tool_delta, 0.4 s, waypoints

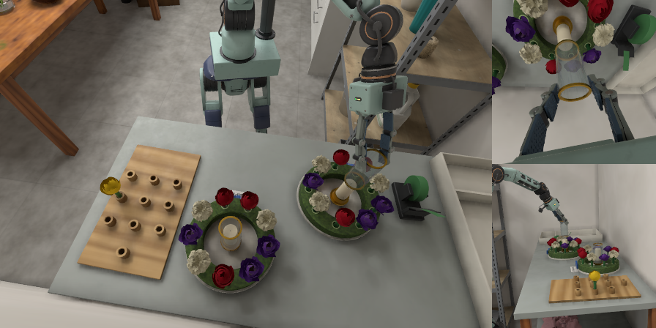R 321 469 313, 20 82 -54, 94 0 35, 55. Base. Camera 716, 4 85 53, 100 -4 0

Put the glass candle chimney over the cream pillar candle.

R533498544500500500498 B500500500
